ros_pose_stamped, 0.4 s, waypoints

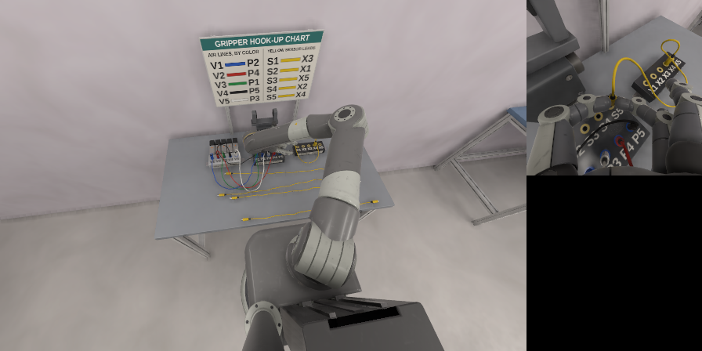R 709 -51 943, 52 -57 -64, -72 -69 3, 5, tips 0 -17 158, 30 95 176, 0 11 161, -30 95 177. Base. Camera 7 146 1762, 51 -8 -86, -15 -99 0
pose: {position: {x: 0.7092, y: -0.0510, z: 0.9433}, orientation: {x: 0.835, y: -0.350, z: 0.386, w: 0.179}}
gripper: {position: 0.0049}
thumb: {thumb_x: 0.0000, thumb_y: -0.0172, thumb_z: 0.1584}
index: {index_x: 0.0303, index_y: 0.0945, index_z: 0.1760}
middle: {middle_x: 0.0000, middle_y: 0.0110, middle_z: 0.1609}
ring: {ring_x: -0.0303, ring_y: 0.0947, ring_z: 0.1767}
base: {forward: 0.0000, left: 0.0000, turn_left: 0.000}

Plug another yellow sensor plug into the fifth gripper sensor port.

pose: {position: {x: 0.7118, y: -0.0503, z: 0.9355}, orientation: {x: 0.835, y: -0.348, z: 0.388, w: 0.177}}
gripper: {position: 0.0000}
thumb: {thumb_x: 0.0000, thumb_y: -0.0052, thumb_z: 0.1505}
index: {index_x: 0.0303, index_y: 0.0905, index_z: 0.1780}
middle: {middle_x: 0.0000, middle_y: -0.0065, middle_z: 0.1499}
ring: {ring_x: -0.0303, ring_y: 0.0910, ring_z: 0.1777}
base: {forward: -0.0001, left: 0.0000, turn_left: 0.000}
